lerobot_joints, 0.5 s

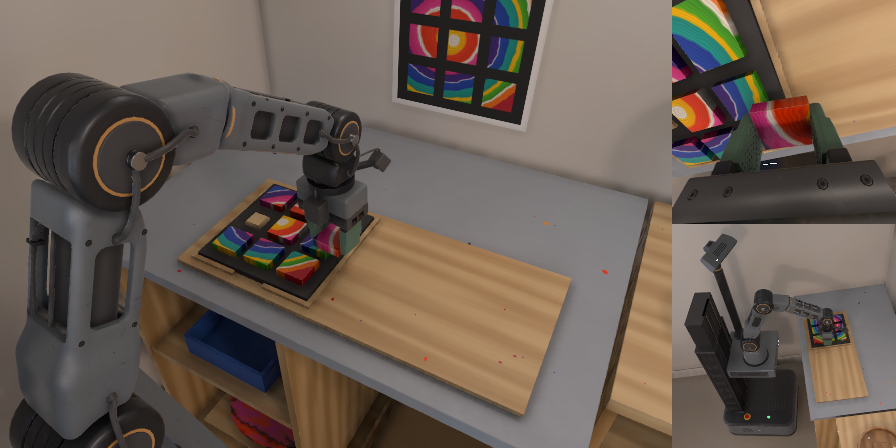R joints -3 16 105 0 59 2, 490 24 83, 0 0 -100, 2 -100 0, 50. Torso joints 361. Base. Camera 23 -393 636, 57 51 -65, 63 -77 -5
{"j1.pos": -3.2, "j2.pos": 16.5, "j3.pos": 104.8, "j4.pos": -0.2, "j5.pos": 58.6, "j6.pos": 2.2, "grip.pos": 53, "t1.pos": 361.0, "forward.pos": 0.0, "left.pos": 0.0, "turn_left.pos": 0.0}

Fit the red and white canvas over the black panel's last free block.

{"j1.pos": -21.1, "j2.pos": 21.1, "j3.pos": 99.5, "j4.pos": 0.1, "j5.pos": 59.3, "j6.pos": 14.4, "grip.pos": 44, "t1.pos": 360.9, "forward.pos": 0.0, "left.pos": 0.0, "turn_left.pos": 0.0}
